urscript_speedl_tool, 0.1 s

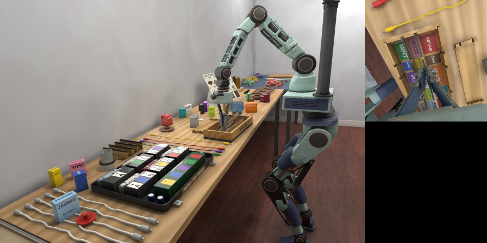R 204 411 1333, 0 100 1, -84 0 54, 6. Base. Camera 1235, -2 28 96, 100 7 0

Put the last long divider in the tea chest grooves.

speedl(in_tool([0.000, 0.000, 0.000, 0.00, 0.00, 0.00]), a=5)
rq_move(225)
set_base([0.000, 0.000, 0.00])
